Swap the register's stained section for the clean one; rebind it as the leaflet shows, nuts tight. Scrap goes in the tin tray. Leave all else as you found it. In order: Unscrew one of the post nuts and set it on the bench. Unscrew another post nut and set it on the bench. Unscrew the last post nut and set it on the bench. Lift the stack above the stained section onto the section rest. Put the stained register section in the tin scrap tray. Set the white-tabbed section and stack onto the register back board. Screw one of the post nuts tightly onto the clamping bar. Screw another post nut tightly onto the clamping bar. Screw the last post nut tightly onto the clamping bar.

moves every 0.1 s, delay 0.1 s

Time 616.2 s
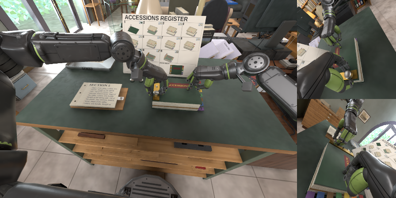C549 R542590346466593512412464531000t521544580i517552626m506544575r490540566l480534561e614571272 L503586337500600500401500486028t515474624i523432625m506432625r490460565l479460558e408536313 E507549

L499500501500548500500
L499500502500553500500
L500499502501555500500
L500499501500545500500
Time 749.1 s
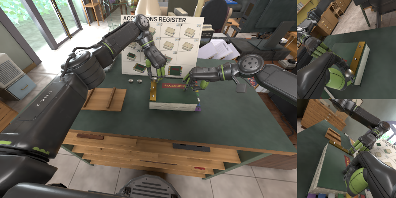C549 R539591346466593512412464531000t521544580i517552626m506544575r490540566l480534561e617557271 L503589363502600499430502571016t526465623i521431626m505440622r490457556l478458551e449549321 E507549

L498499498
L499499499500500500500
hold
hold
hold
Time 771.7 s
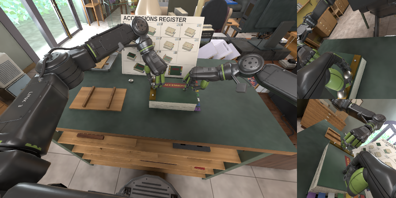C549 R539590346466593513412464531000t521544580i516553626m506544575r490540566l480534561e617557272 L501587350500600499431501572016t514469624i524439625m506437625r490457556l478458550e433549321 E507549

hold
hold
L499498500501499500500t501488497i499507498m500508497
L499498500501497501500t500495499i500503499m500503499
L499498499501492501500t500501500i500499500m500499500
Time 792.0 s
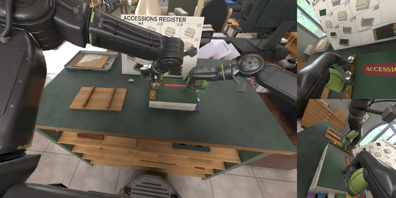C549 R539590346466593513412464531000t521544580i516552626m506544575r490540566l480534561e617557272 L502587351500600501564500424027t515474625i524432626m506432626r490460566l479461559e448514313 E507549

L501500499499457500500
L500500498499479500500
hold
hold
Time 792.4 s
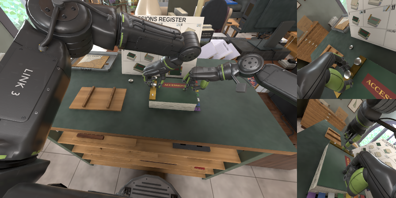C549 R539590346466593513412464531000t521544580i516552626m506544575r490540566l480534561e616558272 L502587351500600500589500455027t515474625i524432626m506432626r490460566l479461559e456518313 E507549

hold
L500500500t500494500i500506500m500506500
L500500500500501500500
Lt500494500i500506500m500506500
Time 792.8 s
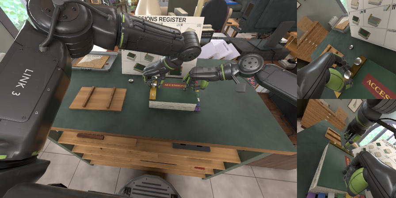C549 R539590346466593513412464531000t521544580i516552626m506544575r490540566l480534561e617558272 L502587351500600500589500454020t515471625i524436626m506435626r490460566l479461559e456518313 E507549

L499499499500502500500t500499500i500502500m500503499
L500499499500508500500t501492498i499504499m500505498r500500499
L500500499500516499500t501486495i499507497m500508496r500500497l500500498e490492498
L499499499500532499500t501482494i498509497m500510496l501500497
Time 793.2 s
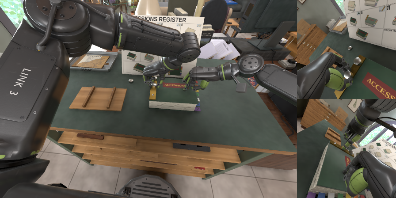C549 R539590346466593513412464531000t521544580i516552626m506544575r490540566l480534561e617558272 L503587351500600500582500443017t516469625i524438626m506436626r490460565l479461559e454516313 E507549

L498499499500547500500t500486495i499507497m500509496r500500497
L498499499500555500500t500488496i499506498m500508497r500500497l501499497e452492498
L498499499500555499500t500486496
L498499498500555499500t500484495i499507498m499508497r500500497l500500498e446505497
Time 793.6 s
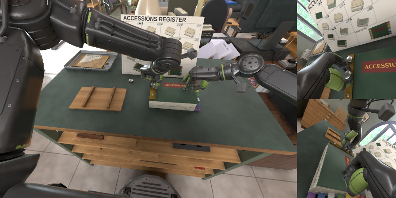C549 R539590346466593513412464531000t521544580i516552626m506544575r490540566l480534561e617557272 L502587351500600500520500402017t516469624i524439625m507437625r491460561l479460555e435513313 E507549

L498499498500555499500t500483495m499509497r500500497l500500498
L498499498499551499500l500500498e454513495
L498498499499545499500t499484495r499499497l500499498e467509494
L498498499500541499500
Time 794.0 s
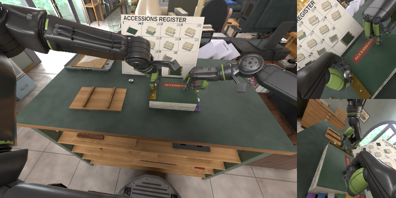C549 R539590346466593513412464531000t521544580i517552626m506544575r490540566l480534561e617558272 L502587350500600500454500411016t516468624i525438625m506436626r491460558l479460553e420517311 E507549

L498498499500539499500
L498498499500537499500t499485495i498509497m500511495r500499499l500499499
L498498500499537499500e489539508
L499498500499538500500e496551512
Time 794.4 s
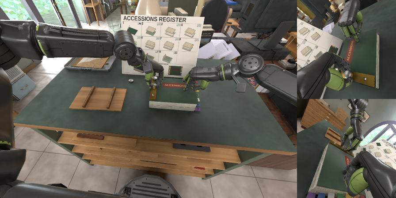C549 R539590346466593513412464531000t521544580i516552626m506544575r490540566l480534561e617557272 L502587350500600501409500458016t515468624i525438625m506436626r490458556l478459551e410529312 E507549

L498497500499539500500e504553512
L498497500500543500500e517547513
L497497500500548500500
L497497501499552500500
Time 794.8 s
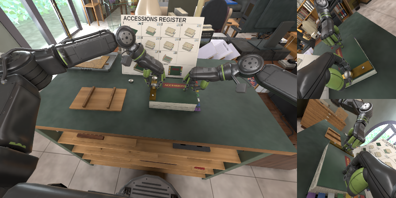C549 R539591346466593512412464531000t521544580i516552626m506544575r490540566l480534561e617558271 L501588350500600501402500521016t515467624i525438625m506435626r490458556l478458551e416549317 E507549

L498497501499555500500
Re499502502 L498497500500545500500e546493509
L498497499500524500500
Lt501488496i498507498m500510496r500499499
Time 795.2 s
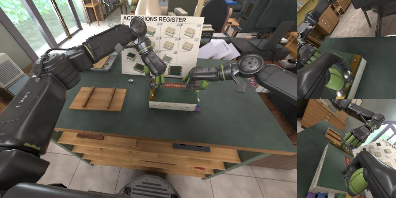C549 R539590346466593512412464531000t521544580i516553626m506544575r490540566l480534561e616557272 L501587350501600500432500573016t514468624i524439625m506435626r490458556l478458551e432548321 E507549

Lt501486495m500511496
Lt501485495i498507498
L499499499500500500500
Lt502485495
hold
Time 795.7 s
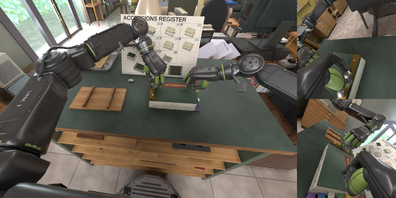C549 R539590346466593513412464531000t521544580i516552626m506544575r490540566l480534561e617557272 L501587350501600500432501574016t514468624i524439625m506435626r490457556l478458551e433548321 E507549

hold
L499499499500500500500
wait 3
L498498500500499501500t501488497i499505498m500508497
L498497500501497501500t500496499i500502499m500503499
L498497500501491501500t500501500i500499500m500499500
L498497500500483501500t500503500i500497500m500497500
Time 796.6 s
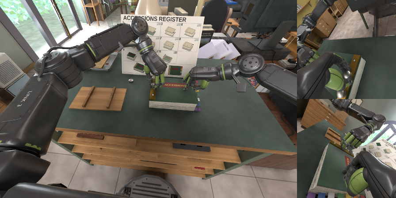C549 R539590346466593513412464531000t521544580i516553626m506544575r490540566l480534561e617557272 L501587350500600500430500572018t514469624i524438625m505435626r490457556l478458551e431548321 E507549

L499498499500467501500t500505500i499496500m500496500
L500499499500452500500e454496489
L500500499500447499500i500498500
L501499499500448499500m500501500e465469485
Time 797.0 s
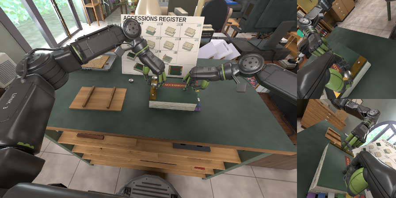C549 R539591346466593513412464531000t521544580i516552626m506544575r490540566l480534561e617557272 L501587350499600500403499525027t514473624i523434625m505430626r490457556l478458551e415547317 E507549

L501500498500453499500e477451484
L500499498500458499500
L500500499500462500500e499464490
L501500500500463500500i500501500
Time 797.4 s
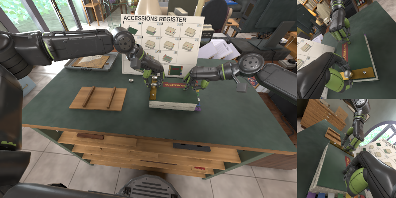C549 R539590346467593513412464531000t521544580i516552626m506544575r490540566l480534561e617557272 L501587350500600500406500466027t514474624i524433625m505431626r490457556l478458551e409532313 E507549

L501499500500462500500
L501499499500462500500e515483500
L501500499500458500500
L501500500500454500500
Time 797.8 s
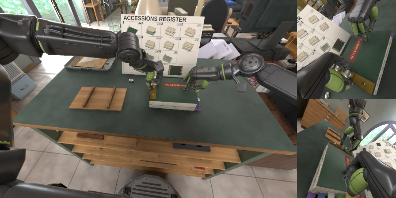C549 R539590346466593513412464531000t521544580i516552626m506544575r490540566l480534561e617557272 L502587350500600499445499417027t514474624i524433626m505431626r490457556l478458551e417520311 E507549

L501499501501450500500e543485505
L501499501500447501500
L501499500500444501500t501500500i500499500m500500499r500502503l501502502e555492504
L501500500500444501500r500502506l501502506
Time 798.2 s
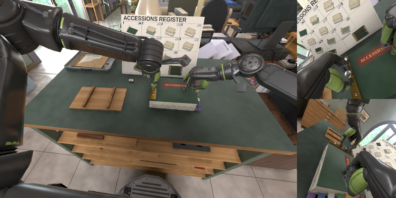C549 R539590346466593513412464531000t521544580i516552626m506544575r490540566l480534561e617557272 L502587351500600500517500401027t514474624i524434626m505431626r490457556l478458551e436515313 E507549

L501499500500444501500m501500499r500501505l500501504e552505502
L501500500499444500500i500499500r500500503l500501503
L501500499499457500500r500500502l500500502
L500500498499479500500r500500502
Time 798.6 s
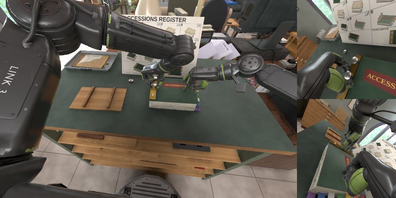C549 R539590346466593513412464531000t521544580i516552626m506544575r490540566l480534561e616557272 L502587351500600500584500445027t515474624i524432626m506432625r490459561l478461556e455519314 E507549

Lr500500502l500500502
Lr500500502
Lr500500502l500500502
Lt500495500i500506500m500504500r500500502
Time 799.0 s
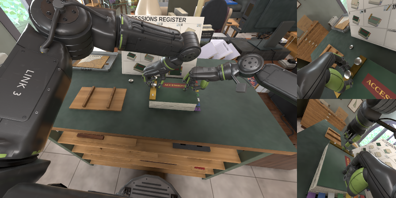C549 R539590346466593513412464531000t521544580i516552626m506544575r490540566l480534561e617557272 L502587351500600500589500454027t515474624i524432626m506432625r490459564l478461559e456519314 E507549

L500499500500501500500
Li500506500m500504500
L499499500500501500500t500501500i499502500m499500500
L499499499500505500500t501494499i499504499m500503499l501500499
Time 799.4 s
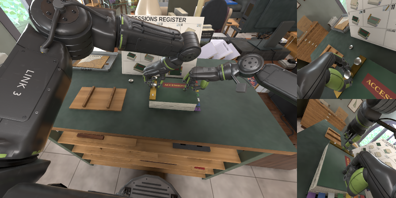C549 R539590346466593513412464531000t521544580i516552626m506544575r490540566l480534561e617557272 L503587351500600500588500453021t515471625i524437626m506434625r490459566l478461559e456519314 E507549

L499499499500511500500t502487497i499507498m500506498r500500497l501500497
L499499499500524500500t501488497m500505498e484490498
L499499499500540500500t500488496i499508497m500506498r500500497
L498499499500551499500r500500497l500500498
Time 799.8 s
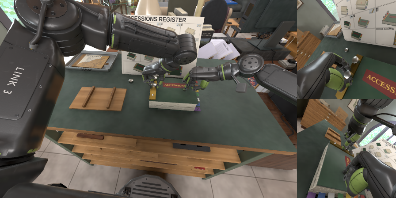C549 R539590346466593513412464531000t521544580i516553626m506544575r490540566l480534561e616557272 L502587351500600500566500425017t516469624i524438626m506436625r490459563l479461557e448516314 E507549

L497499499500555499500t500488496m500506498l501500498e449495497
L497499499500556499500t500486496i498508498m500507498r500500497l501499498
L498499499500556500500t500484495r500500497l500499498e447507495
L498499499500553500500t499483495i498509497m500507497l500500498
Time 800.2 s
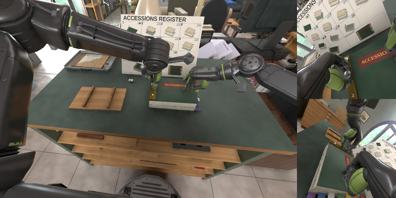C549 R539590346466593513412464531000t521544580i516552626m506544575r490540566l480534561e617557272 L502587350500600500489500401017t516469624i524438626m506436625r490459559l479460554e426516313 E507549

L497499499500548499500r500499497l500500498e460511494
L497499499500544499500t499484495i498510497m500508497l500499498
L498499499500541499500e476515497
L498499500499537499500t499485495r499499499
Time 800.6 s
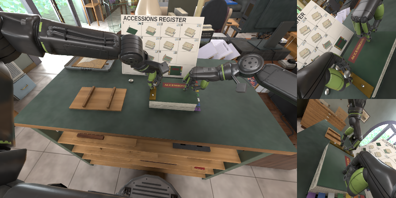C549 R539590346466593512412464531000t521544580i516552626m506544575r490540566l480534561e617557272 L502587350499600500434500425016t516467624i524437626m506435625r491459557l479459552e415520311 E507549

L498498500499536499500
L499498500500537499500e493541509
L498498500500539499500e500550512
L498498501500541499500e510544512
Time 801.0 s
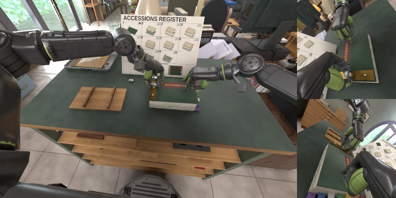C549 R539590346466593513412464531000t521544580i516552626m506544575r490540566l480534561e617557272 L501587350500600500403500478016t515468624i524438626m506435626r490458556l478459551e410538314 E507549

L498498501500545500500
L498498501500548500500
L498498501499552500500
L498497501499553500500
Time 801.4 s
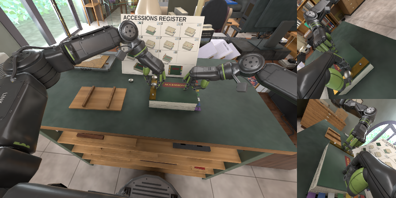C549 R539590346466593513412464531000t521544580i516552626m506544575r490540566l480534561e617557272 L501587350500600500412500547016t514467624i524438626m506435626r490458556l478459551e423547319 E507549

L498497500500537500500m500510496r500499499l500499499e539497507
L499497499500515500500
L498497499
hold
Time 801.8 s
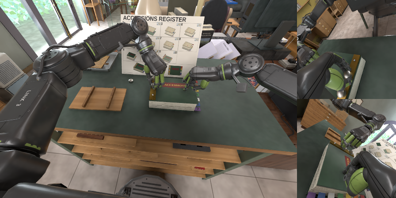C549 R539590346466593512412464531000t521544580i516552626m506544575r490540566l480534561e617557272 L501587350500600500432501573016t514467624i524438626m506435626r490457556l478458551e433547321 E507549

L499499499500500500500
hold
hold
Lt503485495i498509497m500511495
hold
hold
L499499500
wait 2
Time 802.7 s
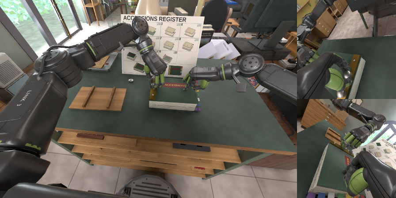C549 R539590346466593513412464531000t521544580i516552626m506544575r490540566l480534561e617557272 L501587350500600500432501574016t514468624i524439626m506435625r490457555l478458550e433547321 E507549

L498498500t501492498i499505499m500506498
L498497500500498500500t500499500i500501500m500501500
L498497499500492500500t500502500i500498500m500498500
L499498499500483500500t500504500i500496500m500497500
L499499499500466500500t500504499i500496499m500497499
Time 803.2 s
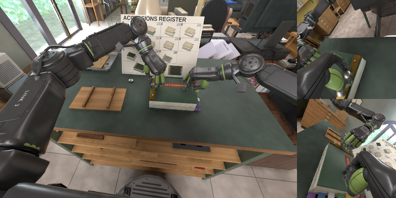C549 R539590346466593513412464531000t521544580i516552626m506544575r490540566l480534561e617557272 L501587350500600500423500564022t514470624i525436626m506432626r490457555l478458550e429548321 E507549

L500499499500452500500t500503500e454494489
L500499498500449500500
L500499498500452500500e466478486
L501500499500455499500
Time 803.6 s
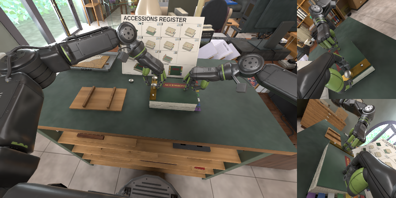C549 R539590346467593513412464531000t521544580i517552626m506544575r490540566l480534561e617557272 L501587350499600500400499499027t514473624i525433625m506430625r490457555l478458550e413542316 E507549

L501500499500458499500m500501500
L501500499500460500500m500502500
L501500499500461500500
L501499499500461500500e510471497
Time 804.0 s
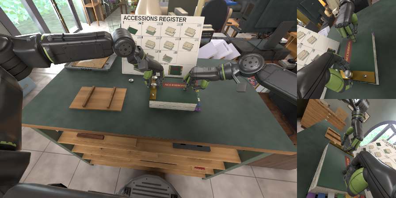C549 R539590346466593513412464531000t521544580i516552626m506544575r490540566l480534561e617557272 L501587350500600500418500442026t514473624i525433625m506432625r490457555l478458550e409532313 E507549

L501499499500461500500i499500501
L501499500500457500500
L501500500500452500500e535482505
L501499501500448501500i500499499r500501502l500501501
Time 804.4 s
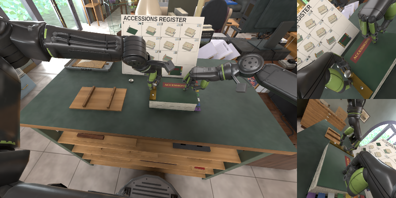C549 R539590346467593513412464531000t521544580i517552626m506544575r490540566l480534561e617557272 L502587350501600500469500405026t514473624i524433626m506432625r490457555l478458550e419523313 E507549

L501499501500446501500t501501500
L502499500500445501500r500502506l501502505e554494506
L501500500500443501500r500501504l501501503
L501499500500443501500l501502504e552504502
